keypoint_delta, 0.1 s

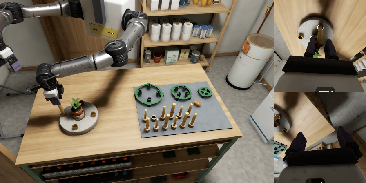R -638 601 728, 0 100 0, -92 0 40, 94. L -389 711 597, 0 100 0, -13 0 99, 31. Base. Camera 882, 2 73 68, 100 -2 0

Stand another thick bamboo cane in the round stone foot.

R500500500 L520474498499500504501500496 B500500500
